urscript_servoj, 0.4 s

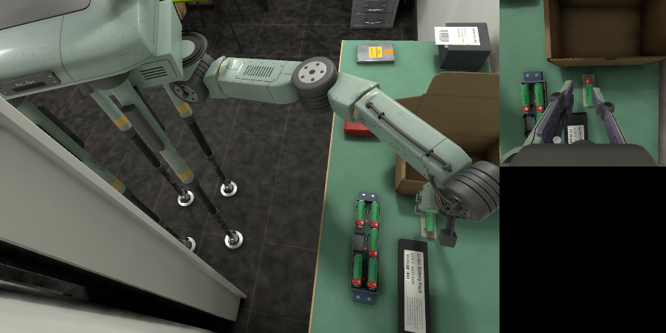R joints 27 104 94 40 -88 -110 -133, 720 -439 88, 13 28 -95, 93 -37 1, 32. Torso joints 585. Base. Camera 405 -679 813, -8 50 -86, 98 -12 -17
servoj([0.4760, 1.8088, 1.6381, 0.6950, -1.5362, -1.9173, -2.3129])
rq_move(187)
set_torso([0.585])
set_base([0.000, 0.000, 0.0000])

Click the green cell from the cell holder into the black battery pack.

servoj([0.6223, 1.7521, 1.6893, 0.4060, -1.4710, -1.9029, -2.2062])
set_base([0.000, 0.000, -0.0001])
